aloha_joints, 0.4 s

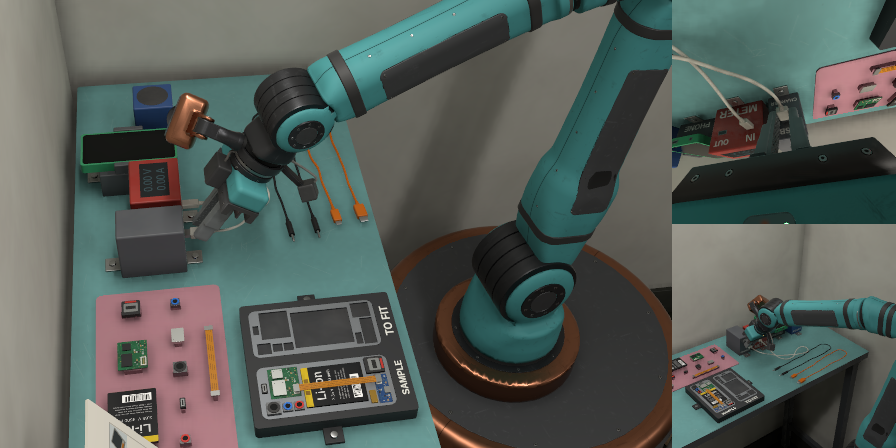R joints 12 -16 127 -9 36 15, 578 -129 882, 51 -20 -84, 36 93 0, 15. Camera 940 726 1806, -40 -59 -70, -85 52 5
[0.208, -0.274, 2.211, -0.149, 0.636, 0.258, 0.13]

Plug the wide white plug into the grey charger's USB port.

[0.214, -0.239, 2.184, -0.145, 0.628, 0.250, 0.00]
